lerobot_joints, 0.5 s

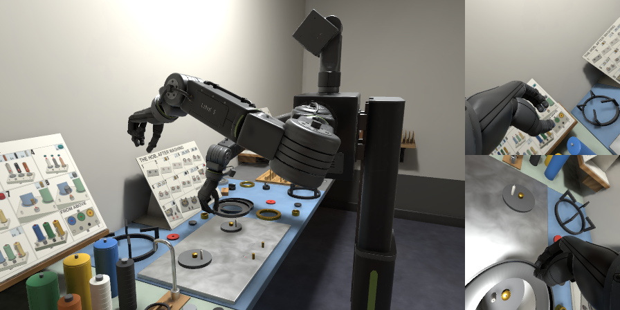R joints 73 24 -96 103 61 -68 33, 430 0 93, -21 -30 -93, 60 72 -36, 0, tips 13 33 104, 19 44 104, 6 45 104, -9 36 47, -18 35 42. L joints 99 103 -78 125 91 -51 11, 440 381 399, 34 -9 -94, -91 24 -35, 22, tips 13 -22 104, 20 -56 105, 5 -56 105, -8 -34 55, -18 -33 50. Torso joints 779. Base. Camera -61 1082 555, 35 -91 -21, -93 -36 0
{"right_j1.pos": 72.8, "right_j2.pos": 23.5, "right_j3.pos": -96.4, "right_j4.pos": 103.1, "right_j5.pos": 61.2, "right_j6.pos": -68.5, "right_j7.pos": 33.5, "right_grip.pos": 0, "right_thumb_x.pos": 13.0, "right_thumb_y.pos": 32.6, "right_thumb_z.pos": 103.7, "right_index_x.pos": 18.8, "right_index_y.pos": 44.3, "right_index_z.pos": 104.3, "right_middle_x.pos": 5.6, "right_middle_y.pos": 44.7, "right_middle_z.pos": 104.0, "right_ring_x.pos": -8.6, "right_ring_y.pos": 35.7, "right_ring_z.pos": 46.6, "right_little_x.pos": -18.2, "right_little_y.pos": 34.8, "right_little_z.pos": 42.4, "left_j1.pos": 98.5, "left_j2.pos": 102.8, "left_j3.pos": -77.8, "left_j4.pos": 125.4, "left_j5.pos": 90.5, "left_j6.pos": -51.0, "left_j7.pos": 11.1, "left_grip.pos": 27, "left_thumb_x.pos": 12.6, "left_thumb_y.pos": -22.1, "left_thumb_z.pos": 104.4, "left_index_x.pos": 19.7, "left_index_y.pos": -56.4, "left_index_z.pos": 105.4, "left_middle_x.pos": 5.2, "left_middle_y.pos": -56.3, "left_middle_z.pos": 105.4, "left_ring_x.pos": -8.5, "left_ring_y.pos": -33.6, "left_ring_z.pos": 55.0, "left_little_x.pos": -18.1, "left_little_y.pos": -32.9, "left_little_z.pos": 49.6, "t1.pos": 778.6, "forward.pos": 0.0, "left.pos": 0.0, "turn_left.pos": 0.0}

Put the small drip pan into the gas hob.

{"right_j1.pos": 71.2, "right_j2.pos": 22.1, "right_j3.pos": -97.0, "right_j4.pos": 101.3, "right_j5.pos": 59.6, "right_j6.pos": -67.4, "right_j7.pos": 33.8, "right_grip.pos": 0, "right_thumb_x.pos": 14.0, "right_thumb_y.pos": 48.4, "right_thumb_z.pos": 96.8, "right_index_x.pos": 18.4, "right_index_y.pos": 38.3, "right_index_z.pos": 101.1, "right_middle_x.pos": 4.7, "right_middle_y.pos": 37.3, "right_middle_z.pos": 99.9, "right_ring_x.pos": -8.7, "right_ring_y.pos": 35.9, "right_ring_z.pos": 46.3, "right_little_x.pos": -17.8, "right_little_y.pos": 34.8, "right_little_z.pos": 42.4, "left_j1.pos": 98.5, "left_j2.pos": 102.8, "left_j3.pos": -77.9, "left_j4.pos": 125.4, "left_j5.pos": 90.6, "left_j6.pos": -50.9, "left_j7.pos": 11.0, "left_grip.pos": 27, "left_thumb_x.pos": 12.8, "left_thumb_y.pos": -22.3, "left_thumb_z.pos": 104.4, "left_index_x.pos": 19.7, "left_index_y.pos": -56.3, "left_index_z.pos": 105.4, "left_middle_x.pos": 5.5, "left_middle_y.pos": -56.6, "left_middle_z.pos": 104.7, "left_ring_x.pos": -8.5, "left_ring_y.pos": -33.6, "left_ring_z.pos": 54.7, "left_little_x.pos": -17.9, "left_little_y.pos": -32.9, "left_little_z.pos": 49.7, "t1.pos": 778.7, "forward.pos": -0.1, "left.pos": -0.1, "turn_left.pos": 0.0}
